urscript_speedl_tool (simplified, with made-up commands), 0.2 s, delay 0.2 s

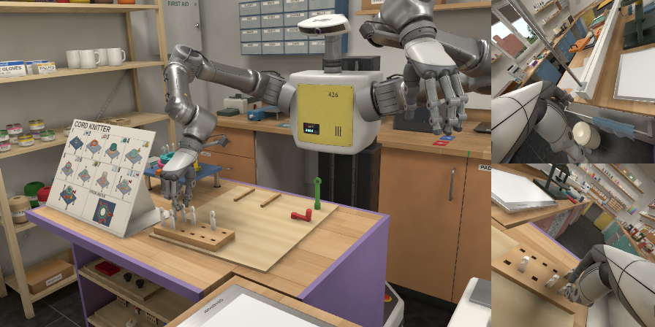R -194 431 1047, -3 100 -4, -60 -4 -80, 3, tips 16 37 134, 17 65 136, 7 47 80, -11 44 71. L 316 167 757, 0 100 0, -14 0 99, 104, tips 9 10 133, 25 -112 135, 6 -113 135, -11 -113 131. Base. Camera 1362, -1 30 96, 100 5 0

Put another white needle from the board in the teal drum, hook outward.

right: speedl(in_tool([0.000, 0.000, 0.000, 0.00, 0.00, 0.00]), a=5)
right: rq_move(255)
right: set_thumb([-0.001, 0.016, -0.003])
right: set_index([0.000, -0.016, -0.002])
right: set_middle([0.000, 0.000, 0.000])
right: set_ring([0.000, 0.000, 0.000])
left: speedl(in_tool([0.000, 0.000, 0.000, 0.00, 0.00, 0.00]), a=5)
left: rq_move(0)
left: set_thumb([0.000, 0.000, 0.000])
left: set_index([0.000, 0.000, 0.000])
left: set_middle([0.000, 0.000, 0.000])
left: set_ring([0.000, 0.000, 0.000])
set_base([0.000, 0.000, 0.00])
